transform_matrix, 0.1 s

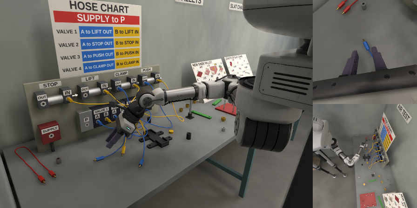R 714 148 78, 28 58 -76, 89 -45 -1, 33. Base. Camera 100 467 504, 69 -63 -36, -67 -74 2
matrix: 0.347 0.895 0.281 0.714 0.679 -0.447 0.582 0.148 0.646 -0.011 -0.763 0.078; gripper: 0.033
base: 0.000 0.000 0.000

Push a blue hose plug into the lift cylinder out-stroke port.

matrix: 0.342 0.898 0.277 0.719 0.688 -0.440 0.577 0.147 0.640 -0.007 -0.768 0.062
